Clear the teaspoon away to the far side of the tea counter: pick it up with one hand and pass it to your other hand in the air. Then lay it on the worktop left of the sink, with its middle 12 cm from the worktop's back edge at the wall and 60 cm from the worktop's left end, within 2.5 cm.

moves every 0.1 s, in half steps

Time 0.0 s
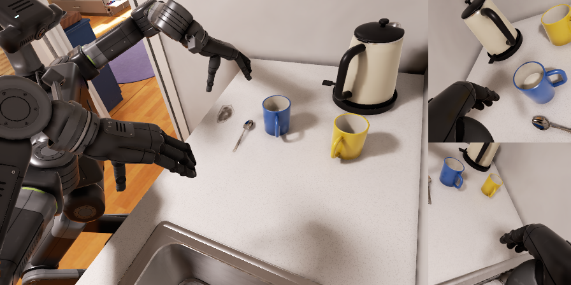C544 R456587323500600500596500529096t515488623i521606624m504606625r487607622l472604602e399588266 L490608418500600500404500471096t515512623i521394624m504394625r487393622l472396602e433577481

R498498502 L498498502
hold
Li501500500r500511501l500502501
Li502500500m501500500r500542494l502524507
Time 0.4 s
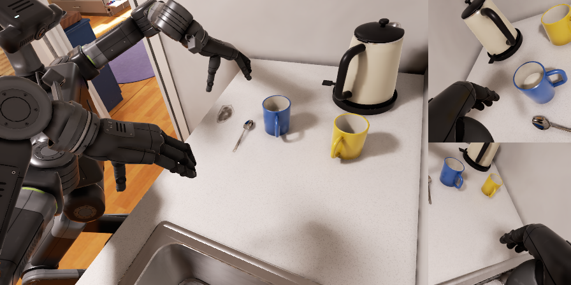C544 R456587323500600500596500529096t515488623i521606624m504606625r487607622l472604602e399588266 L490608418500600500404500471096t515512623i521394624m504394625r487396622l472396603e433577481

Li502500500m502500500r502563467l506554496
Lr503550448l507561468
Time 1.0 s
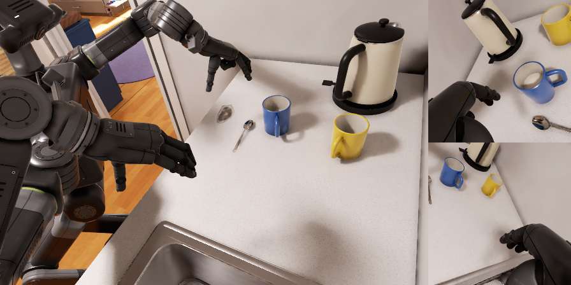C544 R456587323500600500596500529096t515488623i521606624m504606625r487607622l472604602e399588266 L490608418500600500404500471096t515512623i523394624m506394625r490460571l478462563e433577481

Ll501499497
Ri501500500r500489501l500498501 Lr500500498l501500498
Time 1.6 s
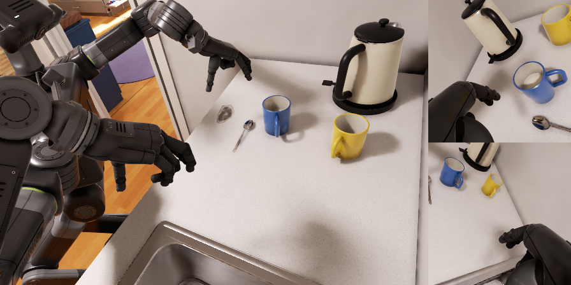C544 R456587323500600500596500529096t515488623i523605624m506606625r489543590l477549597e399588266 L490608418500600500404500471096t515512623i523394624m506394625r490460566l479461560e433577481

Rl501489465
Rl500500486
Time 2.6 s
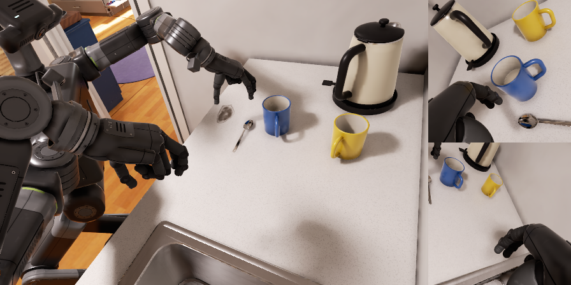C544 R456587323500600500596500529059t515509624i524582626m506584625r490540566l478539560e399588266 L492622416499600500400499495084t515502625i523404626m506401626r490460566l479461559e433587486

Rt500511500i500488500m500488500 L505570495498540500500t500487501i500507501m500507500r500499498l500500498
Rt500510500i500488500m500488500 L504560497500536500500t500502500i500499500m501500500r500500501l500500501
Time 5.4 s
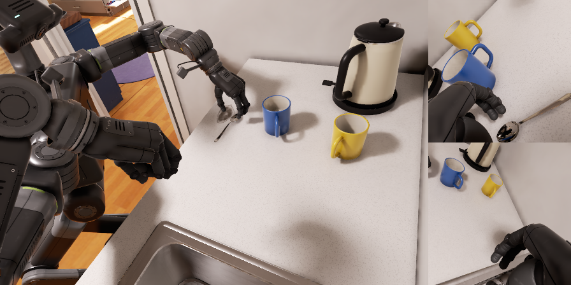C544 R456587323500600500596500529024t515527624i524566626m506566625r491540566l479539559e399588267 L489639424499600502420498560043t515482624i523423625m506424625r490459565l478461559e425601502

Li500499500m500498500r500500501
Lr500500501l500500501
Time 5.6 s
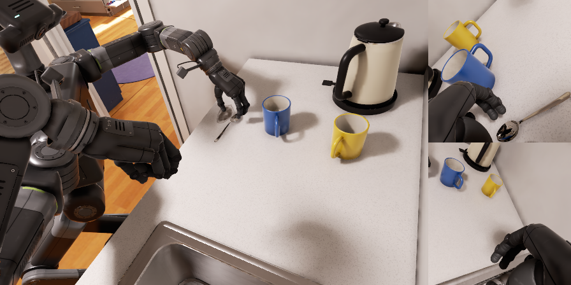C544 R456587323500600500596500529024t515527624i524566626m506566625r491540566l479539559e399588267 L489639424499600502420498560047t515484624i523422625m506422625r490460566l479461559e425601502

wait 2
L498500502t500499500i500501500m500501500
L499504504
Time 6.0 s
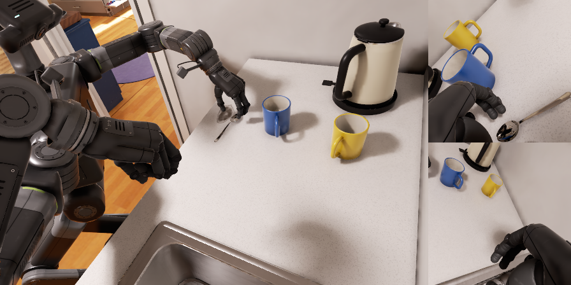C544 R456587323500600500596500529024t515527624i524566626m506566625r491540566l479539559e399588267 L489639424499600502420498560048t515485624i523421625m506421625r490460566l478461560e425601502

L499510504498502500500
L501512504
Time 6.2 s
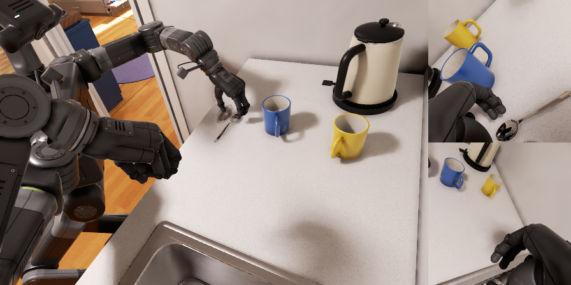C544 R456587323500600500596500529024t515527624i524566626m506566625r491540566l479539559e399588267 L489640424499600501420498561047t515484624i523422625m506422625r490460566l478461560e425602503

L501512504
L498512502
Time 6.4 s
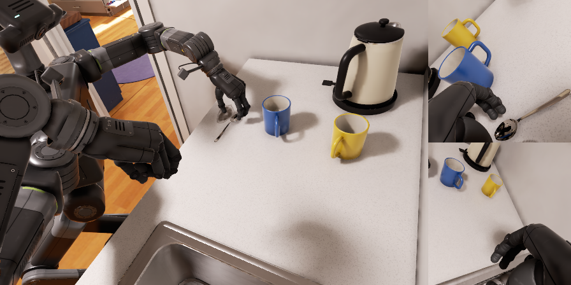C544 R456587323500600500596500529024t515527624i524566626m506566625r491540566l479539559e399588267 L489641425498600501421498561047t515484624i523422625m506422625r490460566l478461560e425603503

L498510502
L498510502
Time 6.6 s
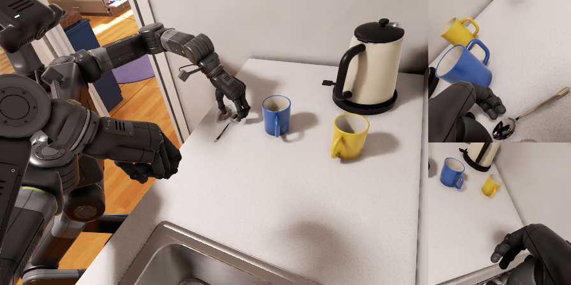C544 R456587323500600500596500529024t515527624i524566626m506566625r491540566l479539559e399588267 L489642425498600501421498561047t515484624i523422625m506422625r490460566l478461560e425603503

L500508502
L498508502
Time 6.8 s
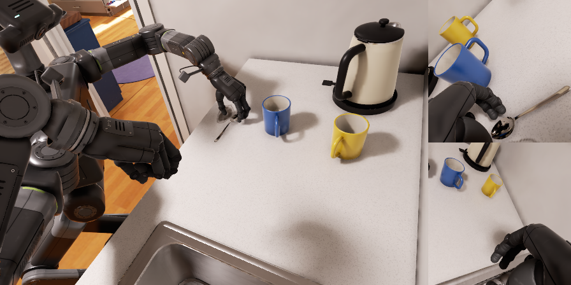C544 R456587323500600500596500529024t515527624i524566626m506566625r491540566l479539559e399588267 L489643425498600501421498561047t515484624i523422625m506422625r490460566l478461560e425604503

L498508500
L498510500
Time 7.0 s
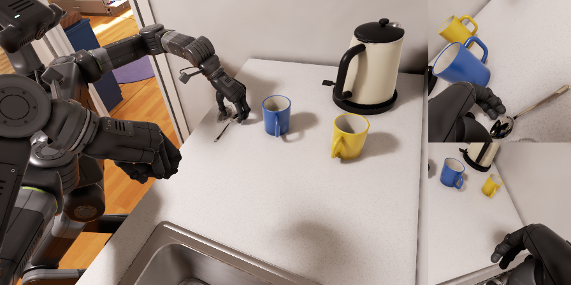C544 R456587323500600500596500529024t515527624i524566626m506566625r491540566l479539559e399588267 L489644425498600501421498561047t515484624i523422625m506422625r490460566l478461560e425604503

L498510500
L498508502
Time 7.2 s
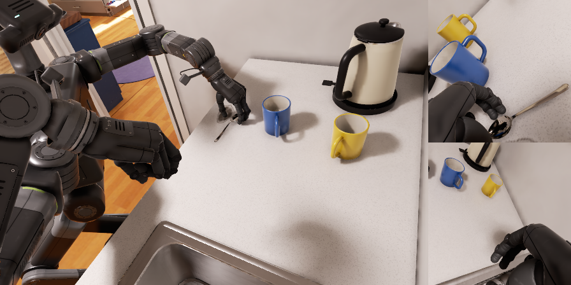C544 R456587323500600500596500529024t515527624i524566626m506566625r491540566l479539559e399588267 L489645425498600501421498561047t515484624i523422625m506422625r490460566l478461560e425605503

L498498502
hold
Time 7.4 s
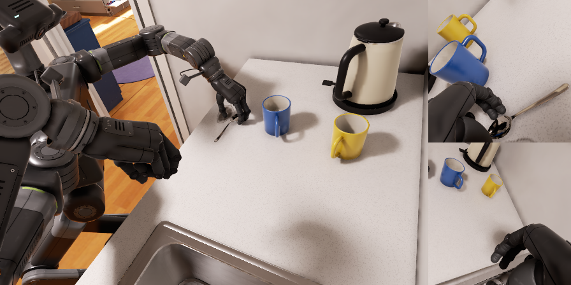C544 R456587323500600500596500529024t515527624i524566626m506566625r491540566l479539559e399588267 L489645425499600501421498561047t515484624i523422625m506422625r490460566l478461560e425605503

hold
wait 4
Lt500495500i500505500m500505500
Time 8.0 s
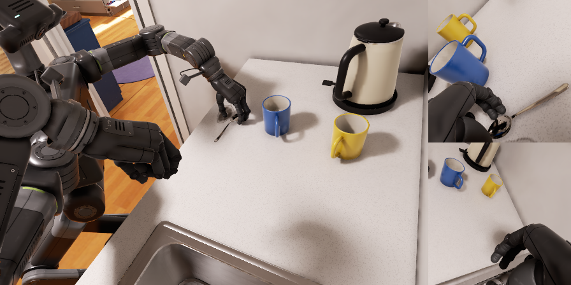C544 R456587323500600500596500529024t515527624i524566626m506566625r491540566l479539559e399588267 L489645425498600501421498561046t515484624i523423625m506422625r490460566l478461560e425605503

hold
Li500505500m500505500
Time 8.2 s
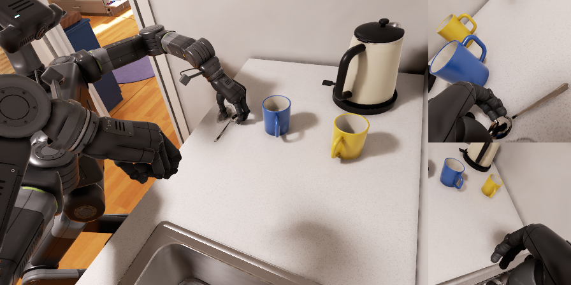C544 R456587323500600500596500529024t515527624i524566626m506566625r491540566l479539559e399588267 L489645425498600501421498561038t515480624i523427625m506427625r490460566l478461560e425605503

Lt500496500i500505500m500505500
Lt500496500i500505500m500505500
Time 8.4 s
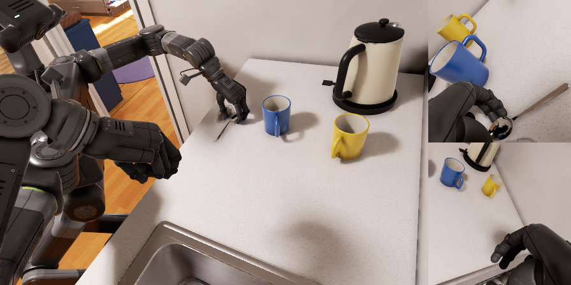C544 R456587323500600500596500529024t515527624i524566626m506566625r491540566l479539559e399588267 L489645425498600501421498561034t515478624i523430625m506429625r490460566l478461560e425605503

Lt500496500i500505500m500505500
Lt500496500i500505500m500505500
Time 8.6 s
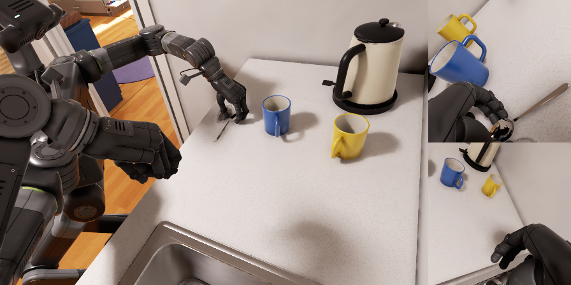C544 R456587323500600500596500529024t515527624i524566626m506566625r491540566l479539559e399588267 L489645425498600501421498561028t515476624i523433625m506432625r490460566l478461560e425605503

Lt500496500i500505500m500505500
Lt500495500i500505500m500505500
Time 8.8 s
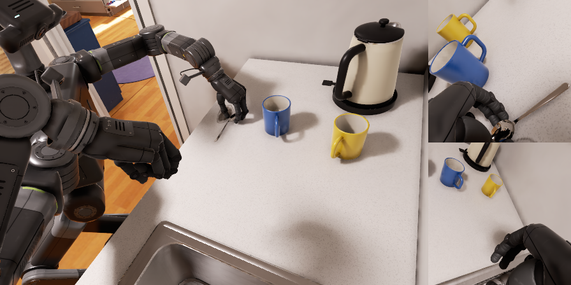C544 R456587323500600500596500529024t515527624i524566626m506566625r491540566l479539559e399588267 L489645425498600501421498561023t515474625i523436625m506436625r490460566l478461560e425605503

Lt500495500i500505500m500505500
Lt500495500i500505500m500505500
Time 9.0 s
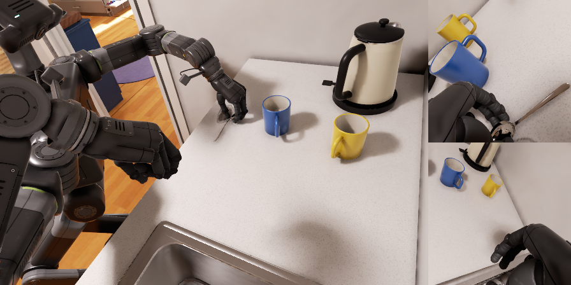C544 R456587323500600500596500529024t515527624i524566626m506566625r491540566l479539559e399588267 L489645425498600501421498561017t516470625i523439625m506439625r490460566l478461560e425605503

Lt499495500i500505500m500505500
Lt499495500i500505500m500505500
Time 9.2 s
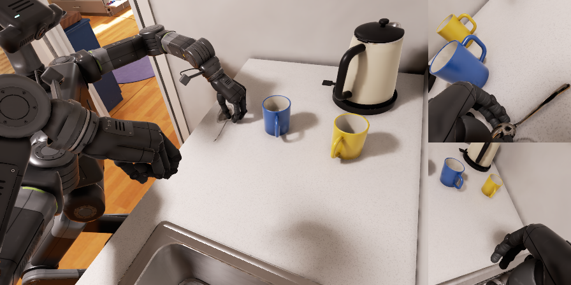C544 R456587323500600500596500529024t515527624i524566626m506566625r491540566l479539559e399588267 L489645425498600501421498561011t515468625i524442626m506442626r490460566l478461560e425605503

Lt500495500i500506500m500505500
Lt500495500i500506500m500506500
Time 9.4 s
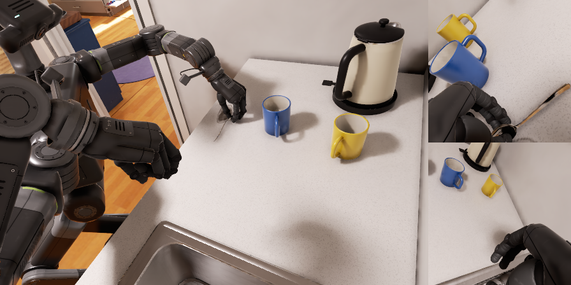C544 R456587323500600500596500529024t515527624i524566626m506566625r491540566l479539559e399588267 L489645425498600501421498561006t515465625i524445626m506445626r490460566l478461560e425605503

Lt500494500i500506500m500506500
Lt501494498i499502499m500502499
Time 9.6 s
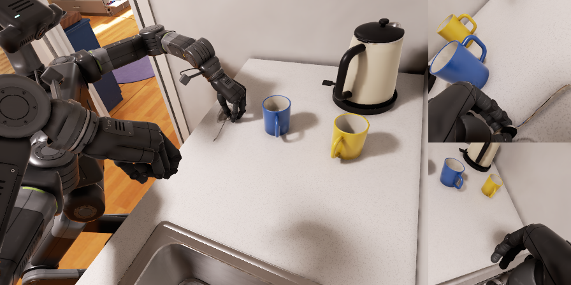C544 R456587323500600500596500529024t515527624i524566626m506566625r491540566l479539559e399588267 L489645425498600501421498561002t515464625i524447626m506447626r490460566l478461560e425605503

Lt501488495i499504497m500503497r500500497l501499498
Lt502483492i498507495m500506495
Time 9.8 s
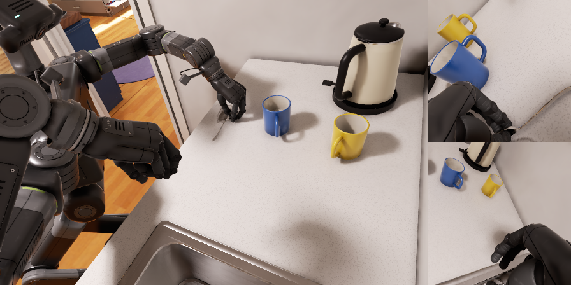C544 R456587323500600500596500529024t515527624i524566626m506566625r491540566l479539559e399588267 L489645425498600501421498561000t515461624i523448626m506447625r490460564l479460558e425605503

Lt502485494r500500497l501500497
Lt502486495i498508497m499507497r500500497l500500498
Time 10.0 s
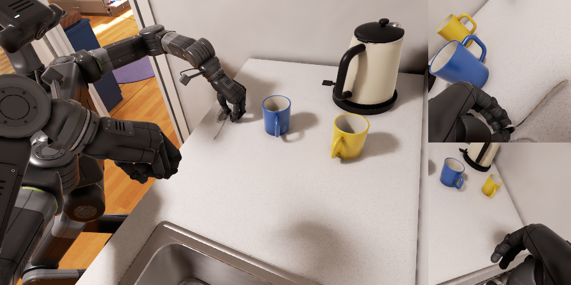C544 R456587323500600500596500529024t515527624i524566626m506566625r491540566l479539559e399588267 L489645425498600501421498561000t515460623i524447625m507447624r490460563l479460557e425605503

Li498509497r500500497l500500498
Lr500500497l500500498
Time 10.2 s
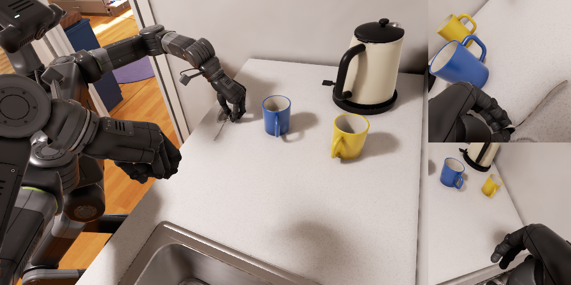C544 R456587323500600500596500529024t515527624i524566626m506566625r491540566l479539559e399588267 L489645425498600501421498561000t515460623i524448625m506448625r490460561l479460556e425605503

Lr500500497l501499498
hold
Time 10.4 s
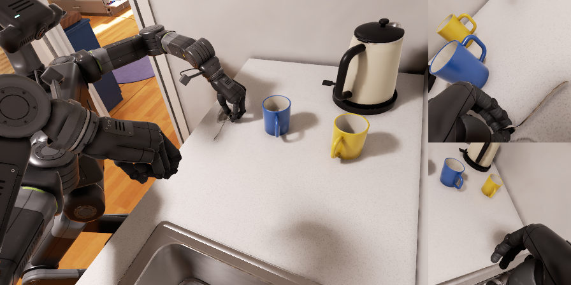C544 R456587323500600500596500529024t515527624i524566626m506566625r491540566l479539559e399588267 L489645425498600501421498561000t515460623i524448625m506448625r490460559l479460554e425605503

R501498506 Lt502485494m500507496r500499497l500499498
R513504516500502500500 L498494502t502484494i497509496m500508496l500500498
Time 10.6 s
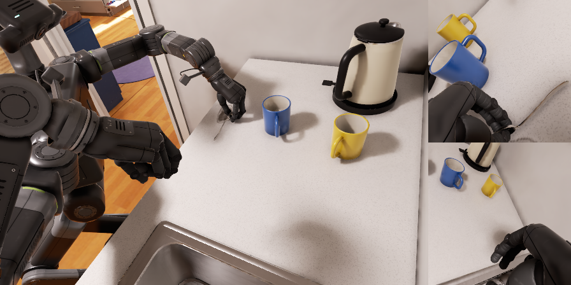C544 R457587324500600500596500529024t515527624i524566626m506566625r491540566l479539559e399588267 L489645425498600501421498561000t515460623i524448625m506448624r490459558l479459553e425605503

R528510530500504502500e534490506 L498490502t502483494i497510496l500500498
R542514539501506504500e522464510 L500484502r499499499l500499498
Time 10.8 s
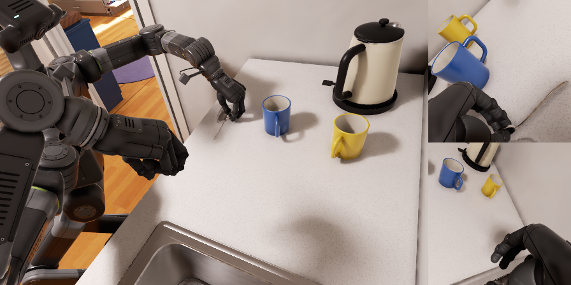C544 R460588327499600500596501528024t515527624i524566626m506566625r491540566l479539559e402587267 L489644425498600501421498561000t515460623i523448625m507448625r490459557l479459552e425605503

R547516546501506504500e497432515 L500480500
R550518550499508504500e486408523 L500472498
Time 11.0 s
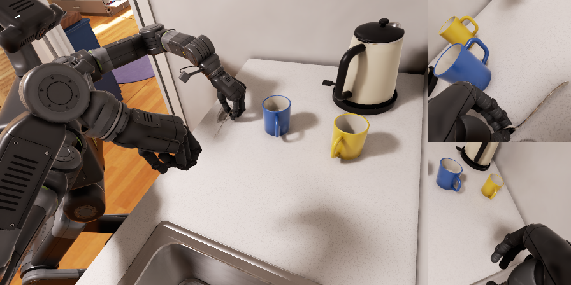C544 R465590331497600500597503526024t515527624i524566626m506566625r491540566l479539559e402581268 L489642425498600501421498561000t515460624i523448625m507448625r490458556l478458551e425604503

R558520561501510504500e499394537 L501458496498494498500r500498499
R570526571501510504500e523390551 L505446493496488501500
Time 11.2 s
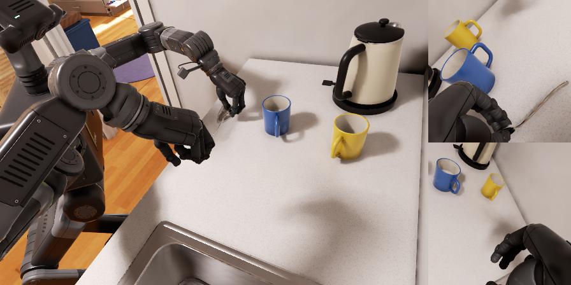C544 R469592335495600500597505523024t515527624i524566626m506566625r491540566l479539559e402571272 L489639424499600500420499560000t515460624i523448625m507448625r490458556l478458551e425602503

R577530577501512506500e552400560 L510440486494480501500
R580534581501514506500 L514436479494476501500
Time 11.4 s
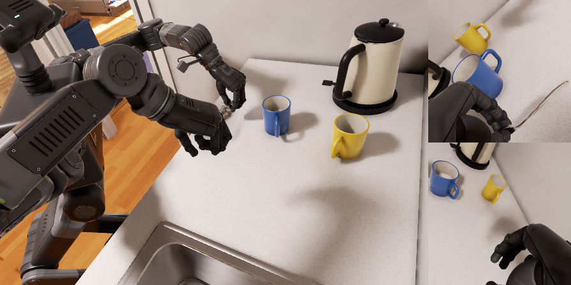C544 R478596344492600500598508518024t515527624i524566626m506566625r491540566l479539559e406560278 L490632422498600498415500553000t515460624i523448625m507448625r490457556l478458551e426599501

R576534584501516508500 L519442472494472501500
R575534586501516508500 L524446465494472501500
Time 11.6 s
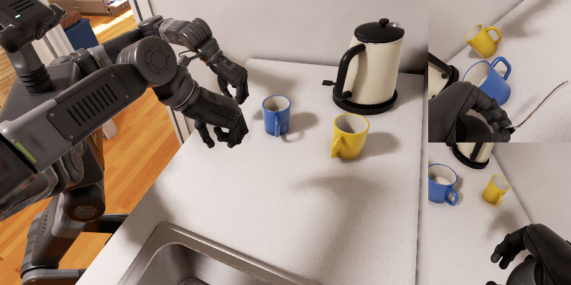C544 R486600352489599500599511513024t515527624i524566626m506566625r491540566l479539559e413551286 L493627419498600496411500545000t515460624i523448625m507448625r490457556l478458551e428595498

R569536587501518508500 L527452458494472501500
R560538587502520510500e591470589 L530458454494474501500
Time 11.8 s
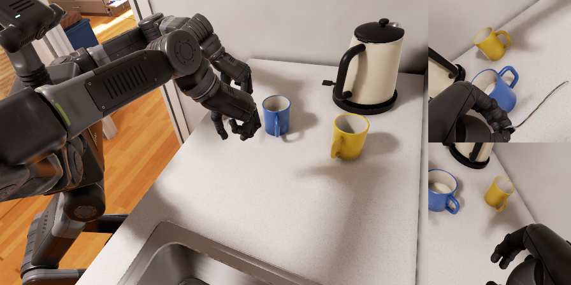C544 R492603360486599501599514507024t515527624i524566626m506566625r491540566l479539559e421544296 L496623415498600494407500537000t515460624i523448625m507448625r490457556l478458551e430592493

R547536581502522510500e590498571 L528464454494476501500
R533530567502520510500e579514553 L525474459494480501500
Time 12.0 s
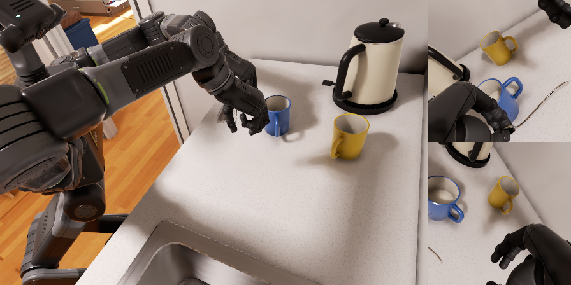C544 R497607368482598502598518500024t515527624i524566626m506566625r491540566l479539559e431543303 L499620410497600492404500529000t515460624i523448625m507448625r490457556l478458551e433589488

R517522550501516506500e554512539 L519482468496486501500
R504512536501512504500e534506528 L512486477498490498500
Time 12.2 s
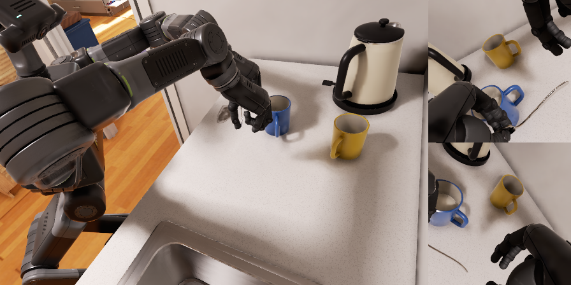C544 R498610373480598504598520495024t515527624i524566626m506566625r491540566l479539559e437545308 L501618407497599490403500525000t515460624i523448625m507448625r490457556l478458551e435588483

R498504521500508502500
R497500509
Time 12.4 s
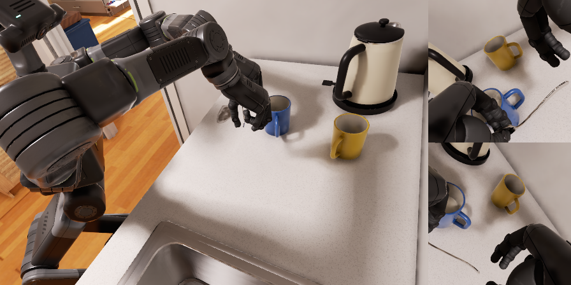C544 R498610374479598504597521493024t515527624i524566626m506566625r491540566l479539559e438545310 L501618406498599490403501524000t515460624i523448625m507448625r490457556l478458551e435587482

hold
hold
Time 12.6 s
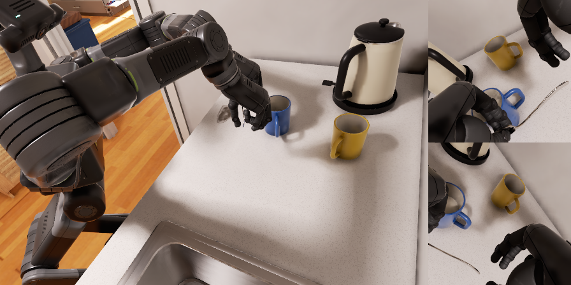C544 R498610374479598504597521493024t515527624i524566626m506566625r491540566l479539559e439545310 L501618406498599490403501524000t515460624i523448625m507448625r490457556l478458551e435587482

hold
hold
R496496501
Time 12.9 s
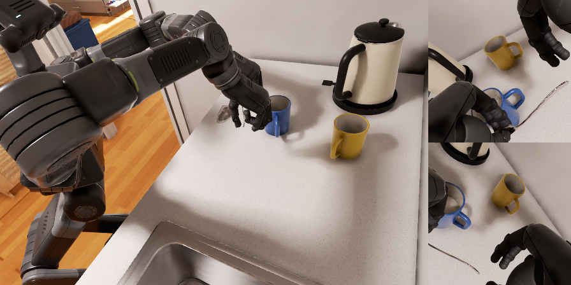C544 R499610374479598504597521493024t515527624i524566626m506566625r491540566l479539559e439545310 L501618406498599490403501524000t515460624i523448625m507448625r490457556l478458551e435587482

R496496499
hold
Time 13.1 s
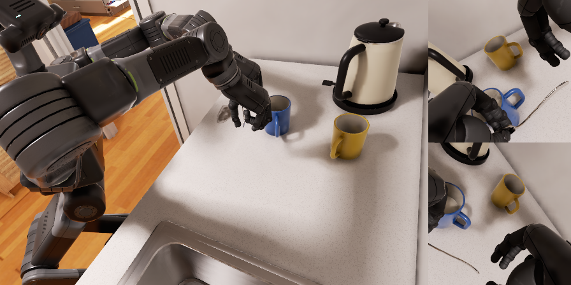C544 R498610374479598504597521493024t515527624i524566626m506566625r491540566l479539559e438545310 L501618406498599490403501524000t515460624i523448625m507448625r490457556l478458551e435587482

R498496498
hold
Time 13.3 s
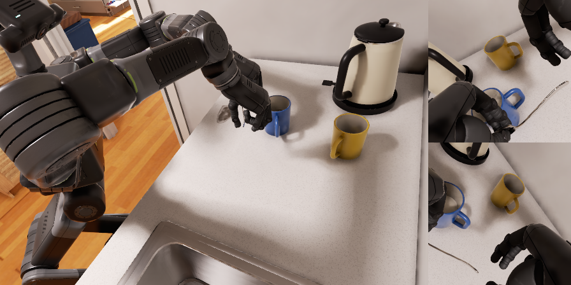C544 R498610374479598504597521493024t515527624i524566626m506566625r491540566l479539559e438545309 L501618406498599490403501524000t515460624i523448625m507448625r490457556l478458551e435588482

hold
R497498505t500501500i500499500m500499500
R495502515t500504499i500498499m500498499e513508504
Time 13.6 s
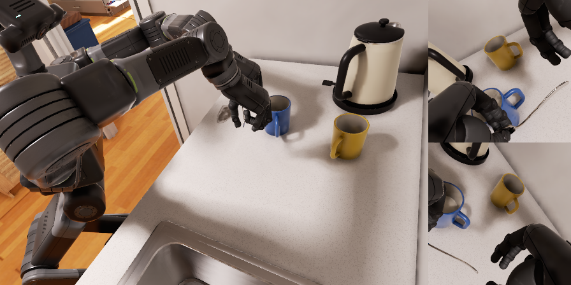C544 R498610374479598504597521493024t515527624i524566626m506566625r491540566l479539559e438545309 L501618406498599490403501524000t515460624i523448625m507448625r490457556l478458551e435588482

R493508528500502500500t501508498i499496499m500496499r499500498l500500499e524514510
R493516538500504500500t500501500i500499500m501500500r499500500l500500501e531518517
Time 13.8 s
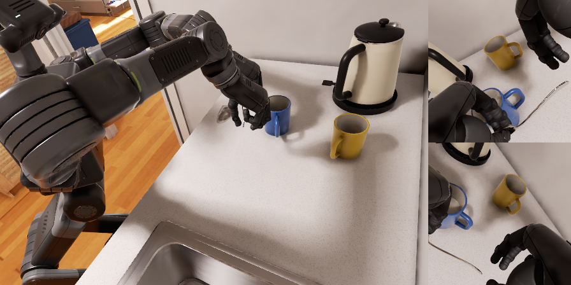C544 R498611376479598504597521493018t515531624i524564625m506564625r490540566l479539559e440546310 L501618406498599490403501524000t515460624i523448625m507448625r490457556l478458551e435587482

R494520544498504500500m500501501e533516525
R493518538498504500500r500500501e531514523
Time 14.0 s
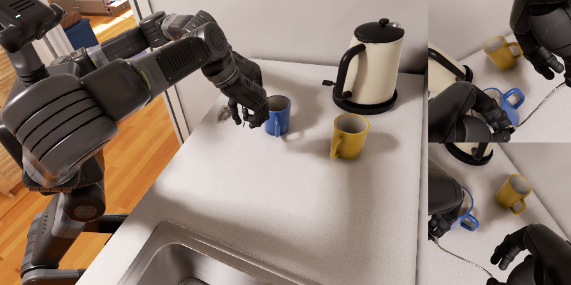C544 R498613380479598504597521491018t515531624i524564625m506564625r490540566l479539560e443548312 L501618406498599490403501524000t515460624i523448625m507448625r490457556l478458551e435588482

R493514528e523512516
R494506513e511508506
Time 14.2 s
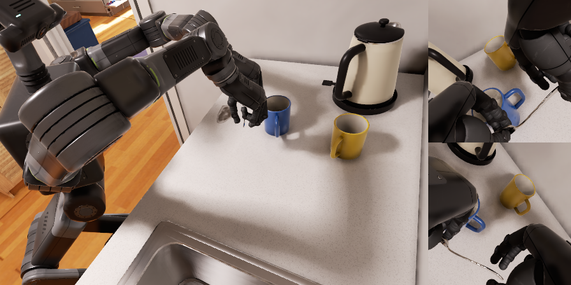C544 R497614383479598504597521490020t515529624i524564625m506565626r490540566l479539560e446549314 L501618407498599490403501524000t515460624i523448625m507448625r490457556l478458551e435587482

hold
hold
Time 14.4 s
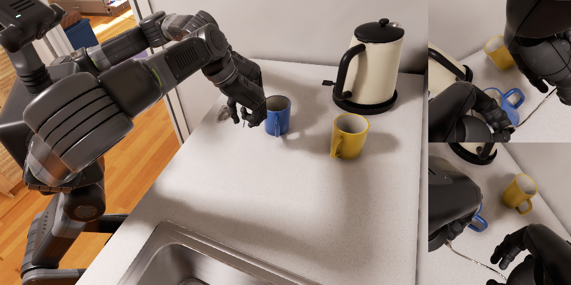C544 R497615383479598504597521490020t515529624i524564625m506565626r490540566l479539560e446549314 L501618406498599490403501524000t515460624i523448625m507448625r490457556l478458551e435588482

Rt500503500i500498500m500496499
R496498503500502500500t500505500i500495500m500494499
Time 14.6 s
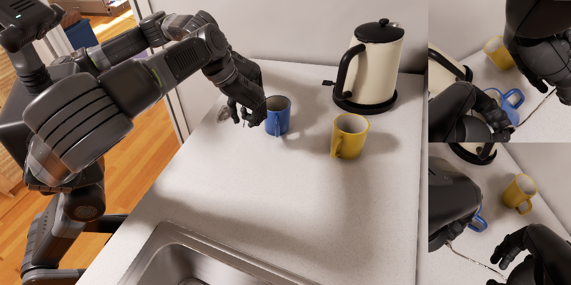C544 R497615383479598504597521490019t515530624i524564625m506564626r490540566l479539560e446549314 L501618406498599490403501524000t515460624i523448625m507448625r490457556l478458551e435587482

Rm500495500
Rt500504500i500495500m500496500
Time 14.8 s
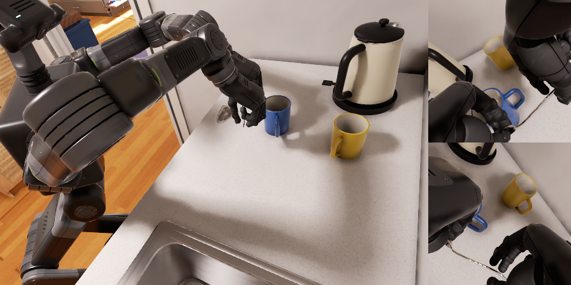C544 R497615384479598504597521489011t515533624i524560625m506560625r490540566l479539560e446549315 L501618406498599490403501524000t515460624i523448625m507448625r490457556l478458551e435587482

R498498500t500504500i500495500m500496500
Rt500504500i500495500m500495500
